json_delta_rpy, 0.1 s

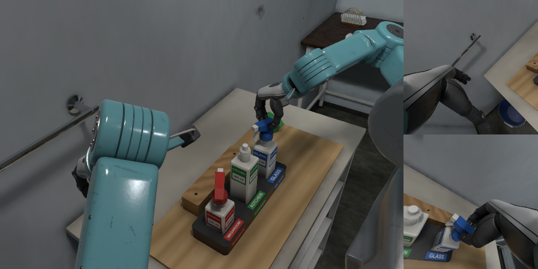R 492 -175 226, 1 -1 -100, 96 -29 1, 21, tips 16 29 124, 22 65 126, 4 64 126. L 477 317 358, 0 0 -100, -100 0 0, 96, tips 15 12 123, 21 -106 124, 4 -106 125. Base. Camera 135 484 764, 53 -58 -62, -76 -65 -4

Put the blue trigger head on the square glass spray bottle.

{"right": {"position": {"x": -0.1, "y": 0.1, "z": 10.1}, "rotation": {"roll": 0.5, "pitch": 0.2, "yaw": -0.5}, "grip": 0.35, "index": {"index_x": 0.0, "index_y": 1.3, "index_z": 0.0}}}
